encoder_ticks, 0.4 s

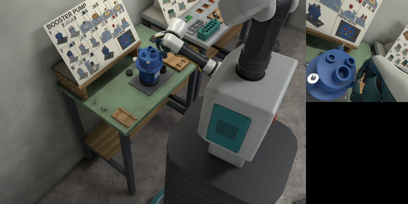R joints 6 26 110 5 -85 38, 454 -397 957, 0 0 -100, 85 -53 0, 4, tips 17 33 106, 18 59 107, 7 43 70, -10 41 62, -22 40 56. Torso joints 430. Base. Camera -74 542 1898, 33 -54 -77, -86 -52 0
2120,2347,3303,2106,1078,2478,4,17,33,106,18,59,107,7,43,70,-10,41,62,-22,40,56,430,0,0,2048

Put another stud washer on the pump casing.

2120,2347,3302,2106,1079,2478,11,17,27,106,18,65,108,7,44,70,-10,41,62,-21,40,55,430,0,0,2048
